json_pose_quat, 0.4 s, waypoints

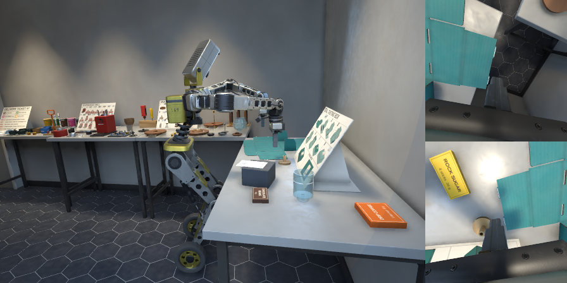R 474 -318 86, -1 1 -100, 4 100 1, 0. L 500 258 87, 1 0 -100, 5 100 0, 0. Base. Camera 221 -1571 418, -5 97 -23, 100 4 -6
{"right": {"position": [0.474, -0.318, 0.086], "rotation": [0.003, -0.021, -1.000, -0.003], "gripper": 0.000}, "left": {"position": [0.500, 0.258, 0.087], "rotation": [0.003, 0.023, 1.000, 0.000], "gripper": 0.000}, "base": [0.000, 0.000, 0.000]}

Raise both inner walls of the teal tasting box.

{"right": {"position": [0.475, -0.317, 0.071]}, "left": {"position": [0.500, 0.258, 0.072], "rotation": [0.003, 0.023, 1.000, 0.001]}}
